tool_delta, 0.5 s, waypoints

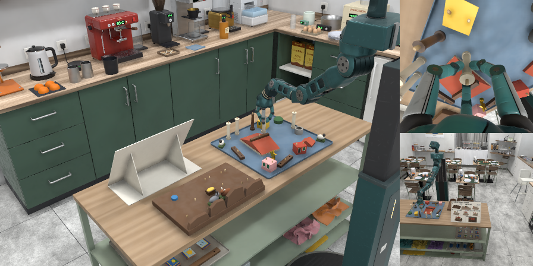R 312 1017 1930, 0 100 0, 70 0 -71, 14, tips 0 -14 152, 13 8 152, -14 8 152. Base. Camera 1111, -2 49 87, 100 4 0

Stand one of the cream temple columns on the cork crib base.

R413489450499500480486t500508496i489494494m511494494 B500500500
